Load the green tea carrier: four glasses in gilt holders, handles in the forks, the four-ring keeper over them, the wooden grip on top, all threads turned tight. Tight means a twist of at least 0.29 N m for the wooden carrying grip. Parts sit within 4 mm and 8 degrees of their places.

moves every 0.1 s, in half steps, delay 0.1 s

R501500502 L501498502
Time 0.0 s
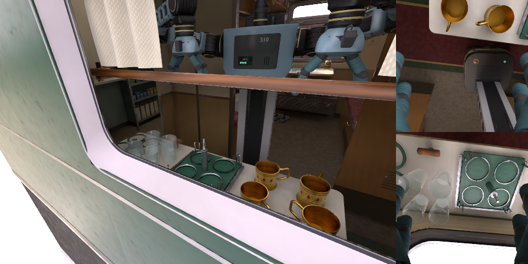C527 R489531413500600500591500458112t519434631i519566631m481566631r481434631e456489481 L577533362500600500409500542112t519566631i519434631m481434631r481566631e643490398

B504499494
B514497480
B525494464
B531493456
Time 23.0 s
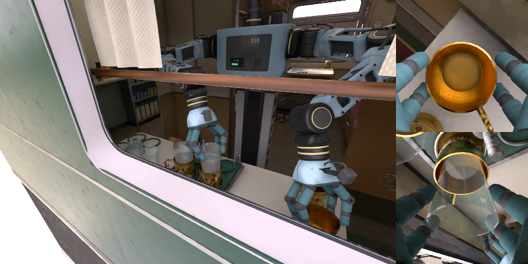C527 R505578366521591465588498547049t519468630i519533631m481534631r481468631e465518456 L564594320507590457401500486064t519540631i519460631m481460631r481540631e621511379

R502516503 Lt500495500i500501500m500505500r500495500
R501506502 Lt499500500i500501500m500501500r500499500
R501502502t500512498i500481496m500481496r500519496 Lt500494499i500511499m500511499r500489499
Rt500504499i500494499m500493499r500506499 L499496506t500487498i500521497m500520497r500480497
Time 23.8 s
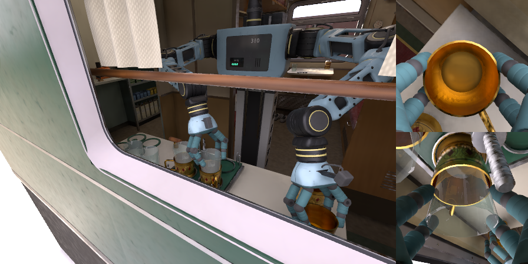C527 R506582366521591465588498548053t519466630i519535631m481536631r481465631e466520456 L563595322506590457401500486055t519535631i519464631m481464631r481535631e620512379

R498462504500500500500t500489500 L447430594500512500500
R498444504t500494500i500506500m500505500r500494500 L437418608500514500500
R498434504i500501500 L434414615500514500500
R496432505 L434412618500516500500
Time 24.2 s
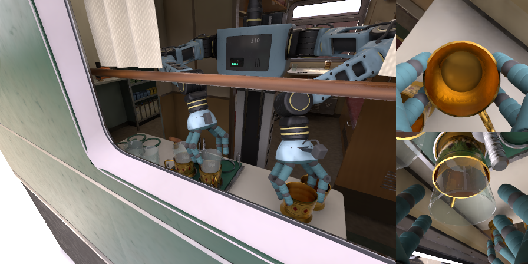C527 R505578366521591465588498548073t519455630i519544631m481544631r481457631e465518456 L555586334503590456400500492055t519535630i519464631m481464631r481535631e622508379

R489440508500502500500 L432414619500516500500
R468456518497504500500t500501501 L430422623502516499500
R445474529496506498500 L428434627502516499500
R414486541494508499500 L426450631502516499500
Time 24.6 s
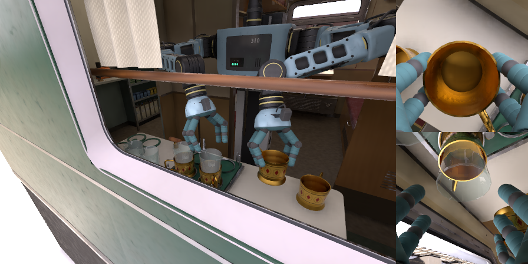C527 R504568366521591465588498547072t519456631i519544631m481544631r481456631e463514457 L545573351499590456400500500055t519535630i519464631m481464631r481535631e619503378

R389494551493512497500 L424468635500518500500
R374500560493514497500 L422482636500518500500
R366504563493516497500 L421492634500518500500
R363510565493516497500 L416496623502518499500
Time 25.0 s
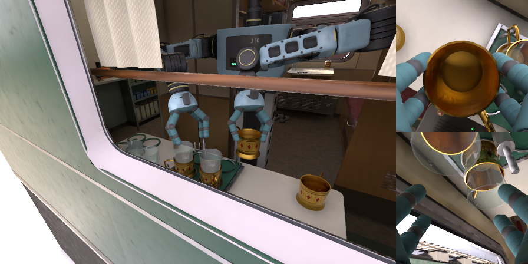C527 R489567373520590460591499542071t519457631i519544631m481544631r481456631e453514467 L533567371496590456400500509054t519535630i519464631m481464631r481535631e607500378

R361518567493516497500 L408500612502518499500
R361526567493516497500 L399506596500518500500
R363532565492516499500 L391516582501518502500
R363534565493516500500 L392534569501518502500
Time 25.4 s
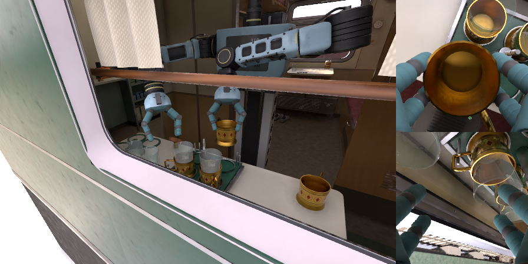C527 R467569382518588455594499534071t519457631i519544631m481544631r481456631e445516482 L518567389493590457402501519054t519535630i519464631m481464631r481535631e590501380

R369534564493516500500 L400552559501516502500
R381530557493514500500 L421570544501512502500
R401526548494512499500 L442580532500510503500
R431518534496508501500 L467576519
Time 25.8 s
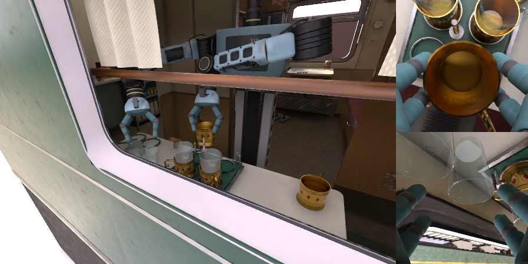C527 R446574391514586450596499527071t519457631i519544631m481544631r481456631e441518495 L502574398489590458404501527054t519535630i519464631m481464631r481535631e573506387

R459510522498506501500 L486566508
R481504511 L497546502
R493500505 L503528500
hold
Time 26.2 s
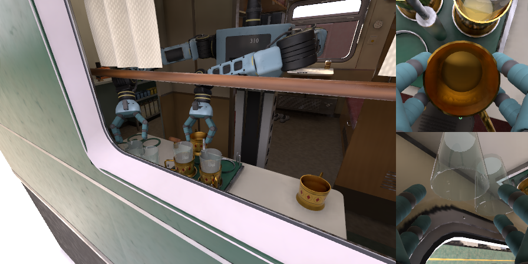C527 R436577396513585448597499523071t519457631i519544631m481544631r481456631e440519499 L497585401488590458404501529054t519535630i519464631m481464631r481535631e569512390

hold
hold
hold
hold
R504504499 L504502499500502500500
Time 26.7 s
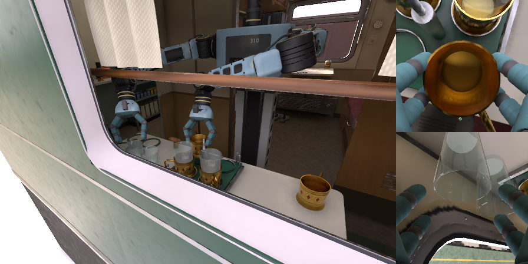C527 R436577396512585448597500523071t519457631i519544631m481544631r481456631e440519499 L497586401487590458404500529054t519535630i519464631m481464631r481535631e568513390

R504512499 L506506498
R506528498 L506512498503504500500
R504540499t500504500i500495500m500495500r500506500 L506518498
R504548499 L504524499
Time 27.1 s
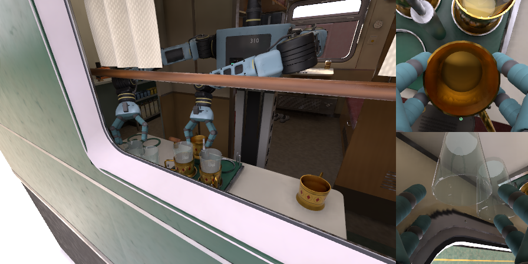C527 R436580395512585448597500523071t519457631i519544631m481544631r481456631e441520499 L497588400487590459405500531054t519535630i519464631m481464631r481535631e569513389

R504548499t500504500i500495500m500495500 L503526500500502500500
R503538500t500505500i500495500m500495500r500505500 L503522500
R504526502i500495500m500495500r500505500 L503516500
Rt500505500i500495500m500495500r500505500
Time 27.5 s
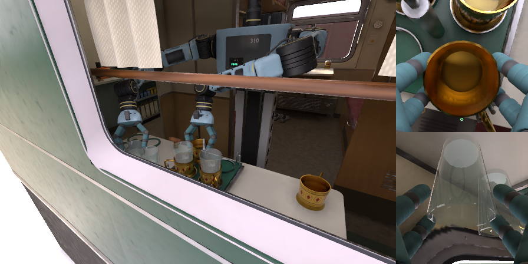C527 R436587395512585448597499523060t519462631i519538631m481538631r481463631e441523498 L497592400486590459405500532054t519535630i519464631m481464631r481535631e569515390

R504506502t500505500i500495500m500495500r500500501 L502506499t500488498i500519496m500520496r500481496
R503502500t499500500i500499500m500499500r500501500 Lt500496499i500507499m500507499r500493499
Rt500506499i500490499m500490499r500510499 L503500500500498500500t500501500i500499500m500499500r500501500
Rt500512497i500480496m500480496r500521496 L503498500t500503500i500497500m500497500r500503500
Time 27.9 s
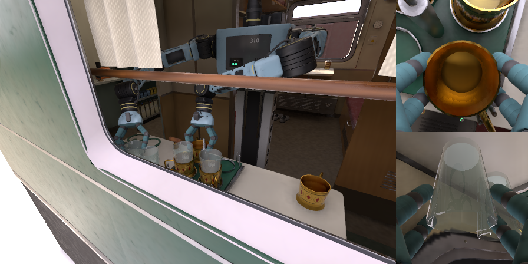C527 R436588395512585448597500523055t519464631i519536631m481536631r481463631e441523498 L498593400486590459405500532056t519536630i519464631m481464631r481536631e569516390

R503498500t500518496i500473494m500473494r500528494 L503494500t500505500i500495500m500495500r500505500
R503486500r500526494 L503484500t500509500i500492500m500491500r500509500
R503472500t500515497i500475494 L503470500t499507501m500493500
R503446500 L504452499t499504501i500496500m500496500r500505500
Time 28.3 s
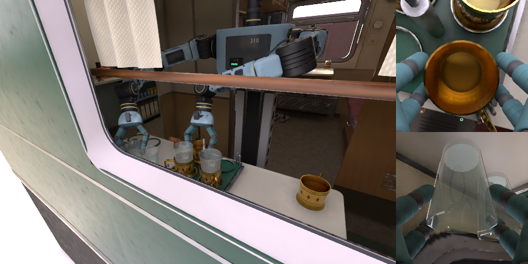C527 R436588395512585449597500523051t519467630i519534631m481534631r481466631e441523498 L498592400487590459405500531068t519543630i519458631m481458631r481542631e569516390

R503422500 L509438496
R503400500 L526428484501504502500
R506390501 L547422469503506500500
R511394502 L572424449504510499500
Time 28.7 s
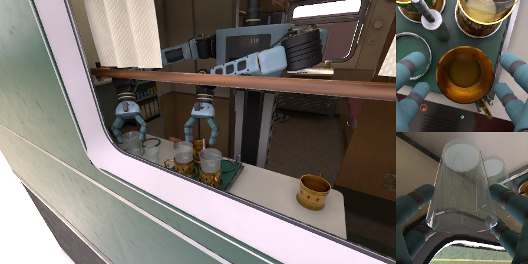C527 R436576395512585448597500522051t519467630i519534631m481534631r481466631e441520499 L499582399486590460405500532073t518545631i519455631m481455631r481545631e571511388

R524406503 L596432435505514497500
R551428503 L612446423505516497500
R581450507 L623460418505518497500
R612470509 L628476414505518497500
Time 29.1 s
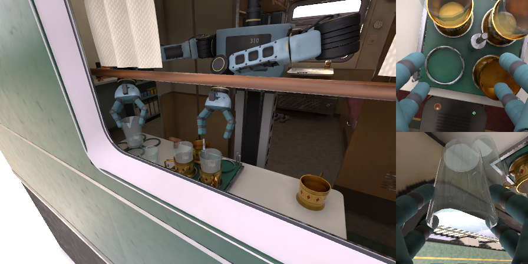C527 R440562395512585448597500522051t519467630i519534631m481534631r481466631e440515500 L513572389484592463408499539073t518545631i519455631m481455631r481545631e588504380

R633484511 L630490413507520495500
R647494511 L630504410507520495500
R653500512 L630516410507518495500
R656506512 L630528413507518495500
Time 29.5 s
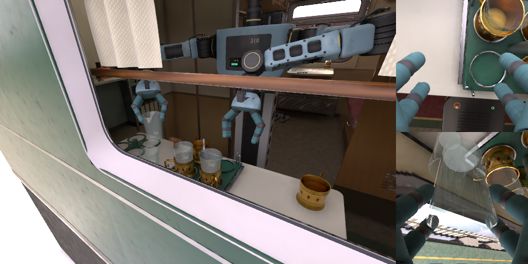C527 R460560397512585448598500522051t519467630i519534631m481534631r481466631e440514501 L533571376482593468413499548073t518545631i519455631m481455631r481545631e613503378

R654512513 L628536414505518494500
R647520514 L626542415504518495500
R636526512 L626546415504518495500
R613526511 L625546417504518495500
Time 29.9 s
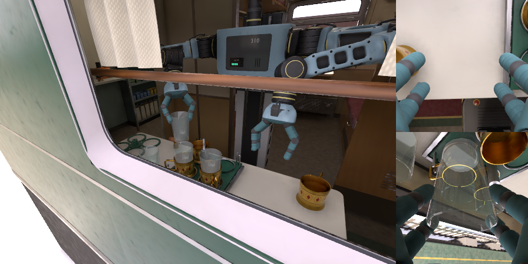C527 R484562399511585448598500522051t519466630i519534631m481534631r481466631e440516496 L553576362481594473418499557073t518545631i519455631m481455631r481545631e635506383

R587522509 L618544421504518495500
R555516508 L601538431504516495500
R528508505 L581528445502512496500
L553518465500508497500
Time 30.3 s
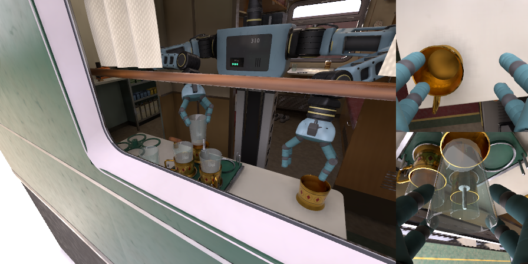C527 R497566400512585448597500522051t519467630i519534631m481534631r481466631e443519489 L571583350480595478423499564073t518545631i519455631m481455631r481545631e649509391

L531510481
hold
L506500498
hold
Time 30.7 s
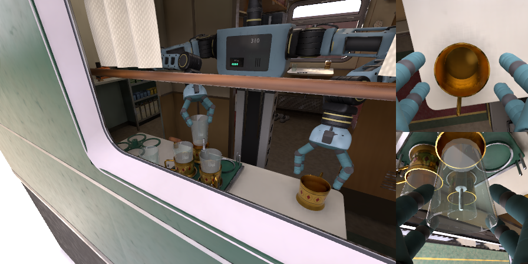C527 R498566400512585448597500523051t519466630i519534631m481534631r481466631e443519488 L576585347480596478425500566073t518545631i519455631m481455631r481545631e651510393

hold
L500498503
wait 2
R500504503 L498504504
R500514503503500500500 L498512504
R500532503 L498526504
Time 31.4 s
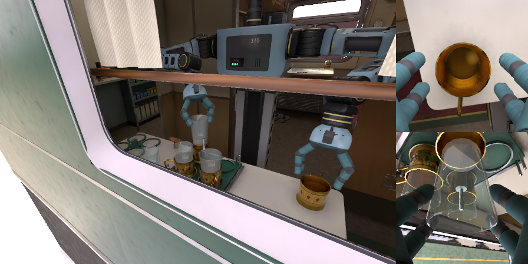C527 R498566400512585448597500523051t519466630i519534631m481534631r481466631e443519488 L576585347481596478425500566073t518545631i519455631m481455631r481545631e652510393

R500548500 L498540504t500495500i500505500m500505500r500495500
R500560500 L498546504
R500566503 L500546503i500505500
R501560504 L500534503t500495500i500505500m500505500r500495500
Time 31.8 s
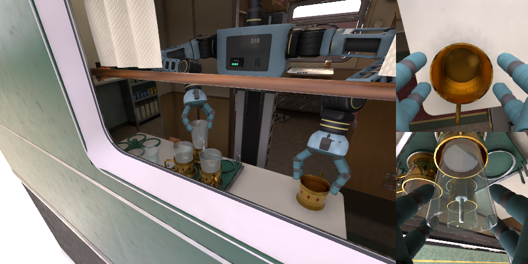C527 R498573400512586450597500523051t519466630i519534631m481534631r481466631e444522488 L576591347481596478425500566067t518542631i519458631m481458631r481542631e650511392

R501548504 L500522503t500495500i500505500m500505500r500495500
R500530503 Lt500495500i500505500m500505500r500495500
R500518503 Lt500495500i500505500m500505500r500495500
Lt500497500
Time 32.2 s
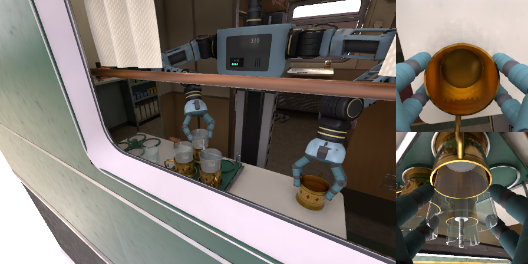C527 R498581400512586450597500523051t519466630i519534631m481534631r481466631e444526488 L576595347481596478425500566058t518537631i519462631m481462631r481538631e649512391

Rt499512498i500481496m500481496r500519496 Lt500491498i500514498m500514498r500486498
R500500503500498500500t500504499i500494499m500494499r500507499 L500500503t500485497i500524495m500524495r500476495
Rt500499500i500501500m500501500r500499500 L495496506500502500500t500483496i500527494m500527494r500474494
R500498503t500497500i500503500m500503500r500497500 L478490518500506500500m500526494
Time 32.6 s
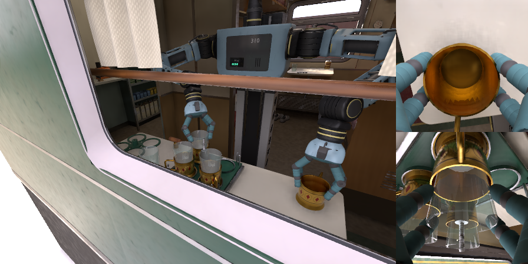C527 R498582400512586450597500523052t519466630i519534631m481535631r481465631e444526488 L576595347481596478425500566053t518534631i519464631m481464631r481536631e649512391

R500494503t500495500i500505500m500505500r500495500 L459480532500510500500t500485497
R500482503t500491500i500509500m500509500r500491500 L431466551500518500500
R500468503 L410454566500524500500
R498448501i500505500m500505500r500495500 L395446580500528500500
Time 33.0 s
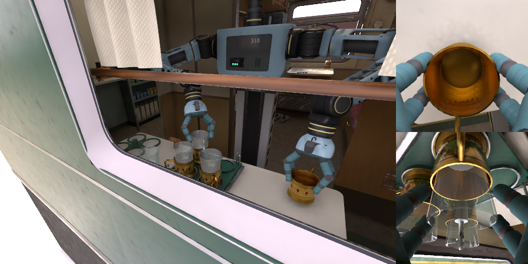C527 R498581400512586450597500523065t519459630i519540631m481541631r481459631e444526488 L569593352480596480429500571052t519534630i519465631m481464631r481535631e647512390

R494436499500502500500t499499500m500501500 L386444585500530500500
R478432493500508500500 L383444588501530502500
R456438487500514500500 L382444589501532502500
R427456476500526500500 L380448590501532502500
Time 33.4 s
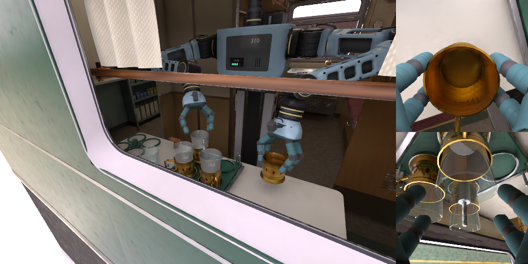C527 R496572399511586450598500521071t518456630i519543631m481544631r481456631e444523488 L551584364477596483441500581052t519534630i519465631m481464631r481535631e638511385

R400476466497534500500 L380454590500532500500
R380498458497542500500 L382472589500532500500
R367516454498548501500 L386492585500530500500
R364532454498548501500 L404518575501526502500
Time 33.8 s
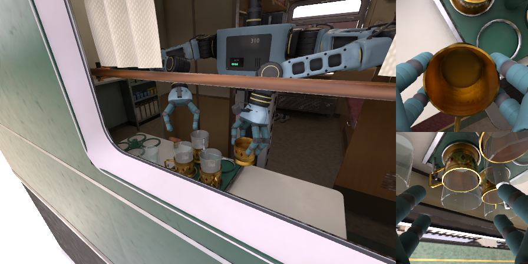C527 R481568394503585448600499504071t518456630i519543631m481544631r481456631e443521490 L532578378474596487456500590052t519534630i519465631m481464631r481535631e623510379

R367540454497548502500 L424536559500520503500
R385540459497542502500 L450544540500514503500
R406534468498534504500 L473542524
R438524478500524503500 L488530511
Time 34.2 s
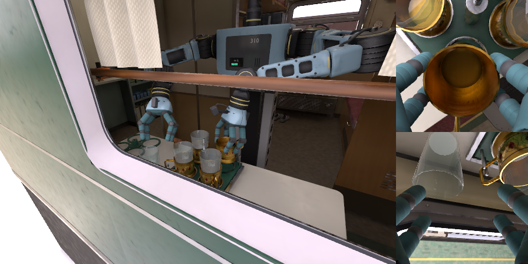C527 R460574386490585448598499480071t518456630i519543631m481544631r481456631e444523488 L520583386473596490466500594052t519534630i519465631m481464631r481535631e609513377

R465514488
R484506494498508501500 L501506502
hold
hold
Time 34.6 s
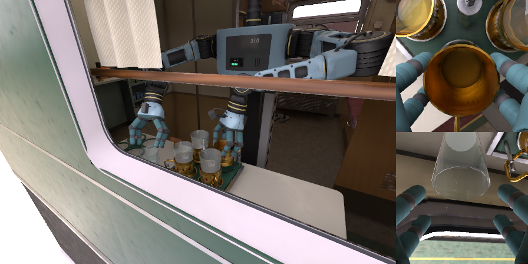C527 R454576384485585449596500472071t518456630i519543631m481544631r481456631e445524486 L519586387472596490467500594052t519534630i519465631m481464631r481535631e606515378

hold
hold
R502502503 L503500500
R502508503 L502502499500502497500
R502518503 L500508500502504496500
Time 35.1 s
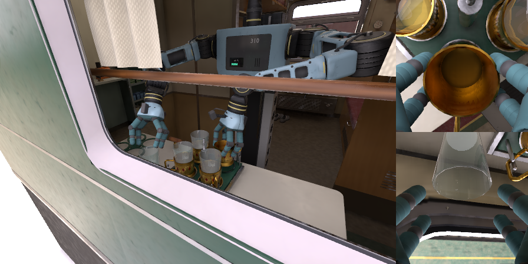C527 R454577384485585449596500471071t518456630i519543631m481544631r481456631e445524486 L519587387472596490467500594052t519534630i519465631m481464631r481535631e607515378

R502534503 L500516500
R503546500t500506500i500495500m500494500r500505500 L501522502
R501552502 L501526502
R503546500t500506500i500495500r500505500 L501524502
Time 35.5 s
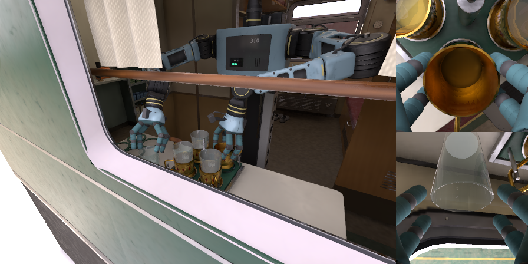C527 R454582384485585449596500471067t518459630i519542631m481542631r481458631e445526486 L519589387474596492468500595052t519534630i519465631m481464631r481535631e606516378

R501536502t500506500i500495500m500495500r500505500 L501518502
R502522503500500500500i500495500m500495500r500505500 L501510502
R502512503t500505500i500495500m500495500r500505500
Rt500499500i500495500m500500501r500505500 L501502502t500492499i500513498m500513498r500487498
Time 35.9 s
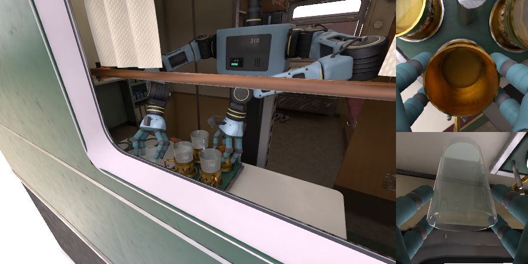C527 R454588384485585449596500471056t518465631i519537631m481537631r481463631e446529486 L518592387474596492469500595052t519534630i519465631m481464631r481535631e605517378

Rt500501500i500498500m500498500r500502500 Lt500499500i500499500m500499500r500500501
R501500502t500507500i500489499m500488499r500511499 L501498502499498498500t500502500i500498500m500498500r500502500
R501496502t500514498i500480496m500478496r500521496 L503496500t500504500i500496500m500496500r500504500
R501484502t500518497i500474494m500473494r500527494 L503486500t500510500i500492500m500492500r500509499
R501466502 L503472500t500511500i500491500m500491500r500510499
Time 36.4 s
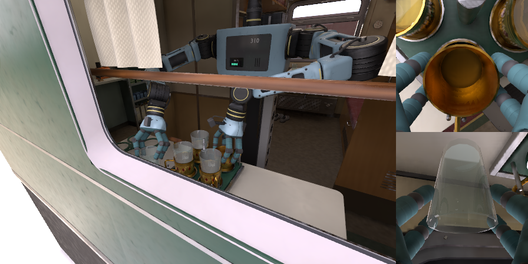C527 R454588384485585449596500471052t518466631i519534631m481536631r481465631e446529486 L518592387474596491468500595058t519536631i519462631m481461631r481538631e605517378

R503442500 L507450500t500507500i500494500m500495500r500506500
R503416500 L518430497t500502500i500498500r500502500
R508398501500498500500 L539412489m500501500
R518388502500494500500 L566404483r500499500
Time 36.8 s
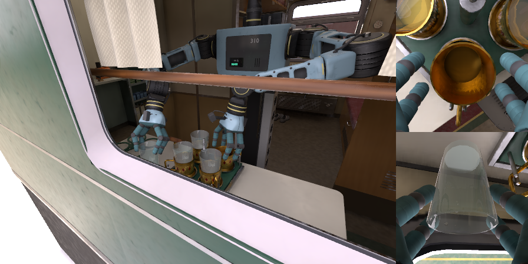C527 R454581384485585449596500471050t519468631i519534631m481535631r481466631e445527486 L519586386474596491468500595074t519545631i519455631m481455631r481546631e606515378

R538386502500488500500 L592404474
R563388502500480500500 L612408467
R587392505500470500500 L622420465
R607400505500462500500 L627436464502500499500
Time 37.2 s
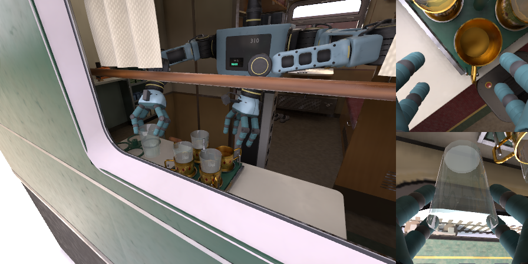C527 R458564384487585448597500476050t519468631i519534631m481535631r481466631e444521486 L531572383474596491468500595074t519545631i519455631m481455631r481545631e621508379

R624412505500456500500 L631454464
R637428506500452500500 L637472462
R645448508500450500500 L635486463
R651468509502446499500 L627494464
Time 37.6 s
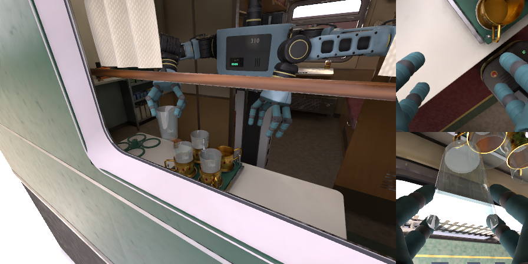C527 R476550385498585447600500497050t519468631i519534631m481535631r481466631e445517482 L551563377474596491468500595074t519545631i519455631m481455631r481545631e642507386

R651488509500446500500 L605498472
R649504507500446500500 L577500480
R641526508500450500500 L548500488
R622550507499456498500
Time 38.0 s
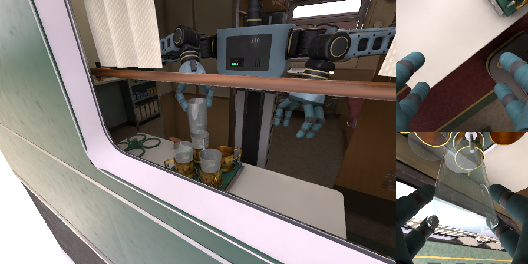C527 R500547386513585449597501525050t519468631i519534631m481535631r481466631e448516475 L569563373474596492468499595074t519545631i519455631m481455631r481545631e657508398

R593570507499466498500
R563586507499476498500
R536584506
R518570504
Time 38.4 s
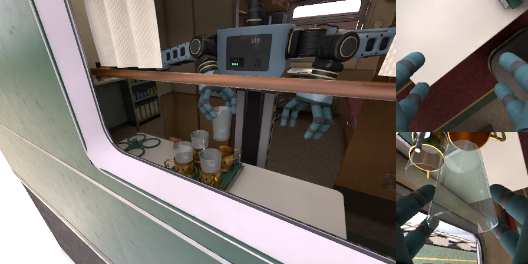C527 R516556387523585453590500544050t519468631i519534631m481535631r481466631e453521469 L572563372474596492468500595074t519545631i519455631m481455631r481545631e658508400

R506550505
hold
R500512503
hold
